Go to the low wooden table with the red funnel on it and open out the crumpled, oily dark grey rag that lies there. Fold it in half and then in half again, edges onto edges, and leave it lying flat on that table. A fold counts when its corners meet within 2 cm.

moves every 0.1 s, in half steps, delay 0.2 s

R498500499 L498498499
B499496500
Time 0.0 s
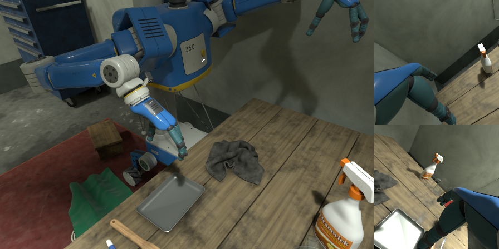C536 R482609377500600500579500438096t515488623i521606624m504606625e388576427 L599558424500600500421500562096t515512623i521394624m504394625e599539515

B496487500
L492498498 B492475500
B489462500
B486452500
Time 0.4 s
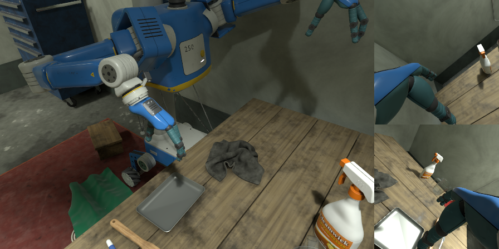C536 R479609374499600500579501438096t515488623i521606624m504606625e384576424 L596558422499600500421499562096t515512623i521394624m504394625e595539511

B484445500
B482441500
B482438501
B482440500
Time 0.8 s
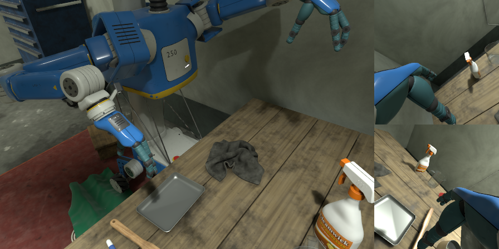C536 R458610359500600501579501438096t515488623i521606624m504606625e364576410 L575558406500600501421499562096t515512623i521394624m504394625e576539497

B483444499
B485451499
B488459499
R502496507 B491471499
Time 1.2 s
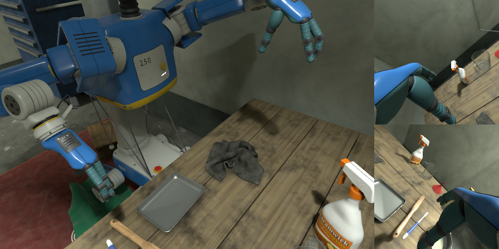C536 R439610346500600501579500438096t515488623i521606624m504606625e348576399 L556557393500600500421500562096t515512623i521394624m504394625e560539487

B495483500
hold
hold
hold
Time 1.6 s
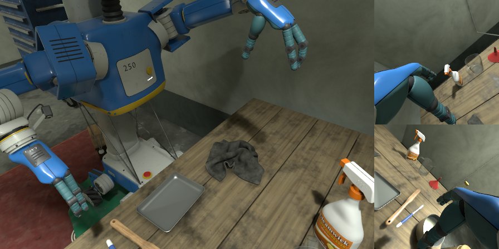C536 R429610339500600501579500438096t515488623i521606624m504606625e336576391 L546557386500600500421500562096t515512623i521394624m504394625e548539479

hold
hold
hold
hold
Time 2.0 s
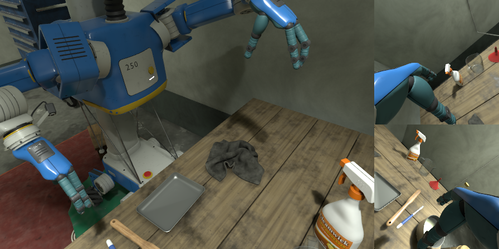C536 R430609340499600500579500438096t515488623i521606624m504606625e336576391 L548557387500600500421500562096t515512623i521394624m504394625e549539479

hold
hold
R511506511t500509501i500491501m500491500e511506482 L500514506500506500500t500491501i500509501m500509500
R525514521t500512501i500488501m500488500e517516474 L500530508500512500500t500489501i500512501m500512500
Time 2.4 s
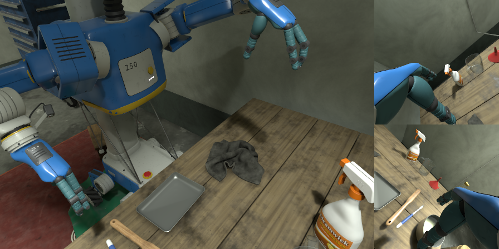C536 R430610340500600500579500438096t515488623i521606624m504606625e336576391 L547557386500600500421500562096t515512623i521394624m504394625e548539478

R549526540500502500500t500512501i500486501m500488500 L503556511500522500500t500487501i500514501m500512500
R568534554t500512500i500489500m500488500 L507576514500532500500t500488500i500511500m500512500
R582542564t500512500i500489500m500488500 L508590517500538500500t500488500i500511500m500512500
R586544567500502500500t500512500i500490500m500488500 L505596518500540500500t500488500i500511500m500512500
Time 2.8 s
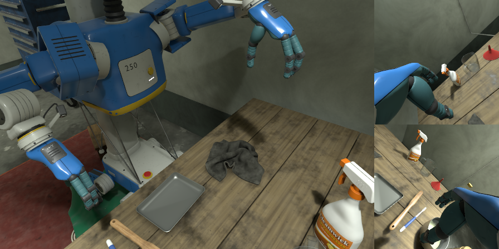C536 R438614346500600500578501437075t515502624i521590626m504593625e339577386 L547567388500600500430500572075t515498625i521410626m504408625e552546483

R580542563t500512500i500489500m500488500e571414420 L504590518499538502500t500488500i500511500m500512500e524560540
R575540560499502498500t500511500i500488500m500488500e590384421 L504584516499536502500t500489500i500512500m500512500
R568536554499502498500t500510500i500488500m500488500e614346429 L504578516498534499500t500490500i500512500m500512500
R564534553t500509500i500494500m500495500e644336442 L503578513498532499500t500491500i500506500m500505500
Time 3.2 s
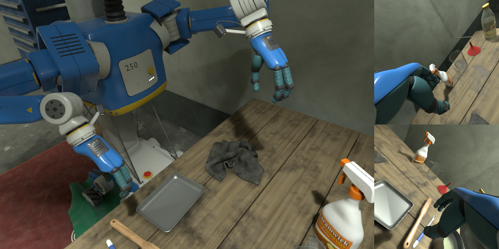C536 R455623358499600500577500437046t515516625i521577626m504577625e352563372 L549585391500600501451500587046t515484625i521423626m504423625e557557491

R566536555502502501500t500502500i500495500m500495500e677348453 L504578516500532500500t500498500i500505500m500505500
R573540559t500503500m500497500e702382466 L506584516499536502500t500497500m500503500
R582544564502502499500t500502499i500496499m500498499e711426478 L506590516500540500500t500498499i500503499m500502499
R589546570501502498500t501513497i500491497m500496498e706466488 L506596516500540500500t501488498i500509498m500504499
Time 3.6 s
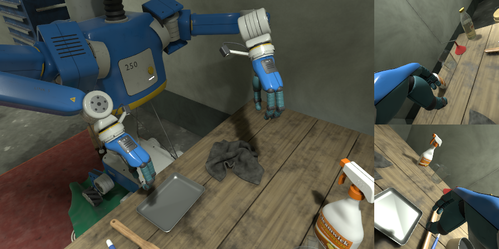C536 R468630368499600499576501435031t515523625i521569626m504570625e382535362 L549600393500600500473500596032t515477625i521432626m504431625e559567498

R585544569t500503499i500498499m500499499e675510489 L504598518500542500500t500497499i500502499m500501499
R555530548501502498500t501509498i500495499m500496500e604528491 L504598518500542500500t500491498i500506499m500504499
R523514523t499495502i500505502m500501502 L504594516500540500500t499504501i500495501m500499501
Rt500502500i500499500m500500501 L501564511500526500500
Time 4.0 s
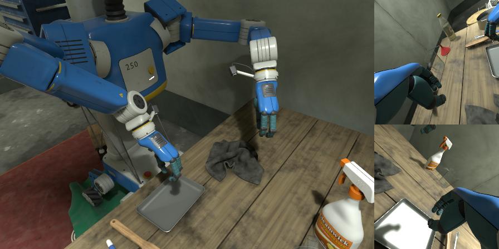C536 R483638379499600500576501435020t516530623i521563624m504567624e410531361 L551617396500600500497500600021t516471623i521437624m504433624e560575502

Rt499495501i500505501m500502500 L498528506500512500500
Rt500497501m500501500
hold
hold
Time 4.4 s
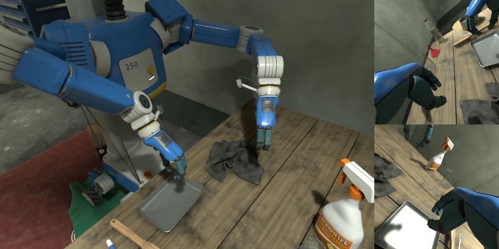C536 R484638380500600500576500434023t515529624i521566625m504567625e414534360 L551628397500600500513500599026t515474624i521433625m504432625e559582504

hold
hold
R498500501 L495498503
hold
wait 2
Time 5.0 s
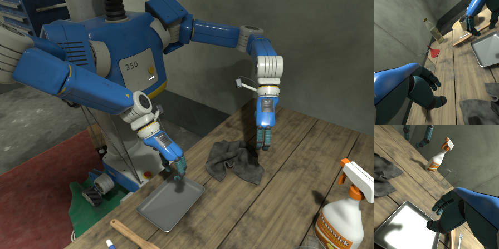C536 R484638380500600500576500434027t515526625i521568625m504568625e414534360 L551628397500600500513500599027t515474624i521432625m504432625e559582504

hold
R496500499
R494498492500502500500
R488496482500506500500
R483494472501510498500e479494501
R476490465501512498500e470490502
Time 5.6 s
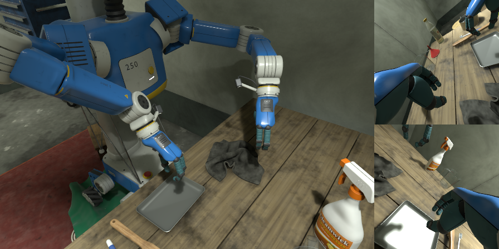C536 R483638378500600500574500433027t515526625i521568625m504568625e412534360 L551627397500600500513500599027t515474624i521432625m504432625e559582504

R468488456503514497500e459488506
R462486450503518495500e449490505
R456486447506522493500e440494507
R452488448508524492500e434500507
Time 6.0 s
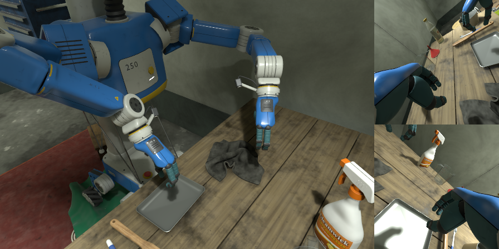C536 R477636370502600502568500426027t515526625i521568625m504568625e402532361 L551627397500600500513500599027t515474624i521432625m504432625e559582504

R449490451511524491500e427506509
R448492455514526487500e423514510
R450496462516528486500e423526510
R453500469519528482500e414540512
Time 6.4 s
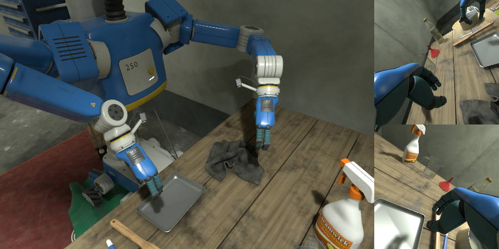C536 R468634360510599508555502416027t515526625i521568625m504568625e385533362 L551627397500600500513500599027t515474624i521432625m504432625e559582504

R457504474520528480500e416558512
R467508477518526478500e422574512
R477512477513526481500e440574509
R489516478510522484500e464568503
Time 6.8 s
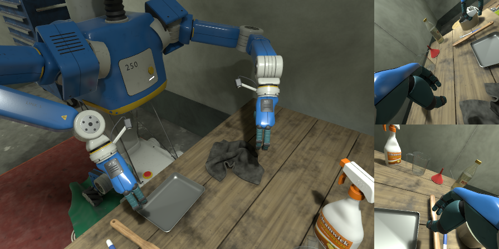C536 R462635355525595518539507408027t515526625i521568625m504568625e365547365 L551627397500600500513500599027t515474624i521432625m504432625e559582504

R499518481507520489500e487564494
R510522484506518493500e497578487
R523526492505514495500e509600482
R539530502507508498500e522620479
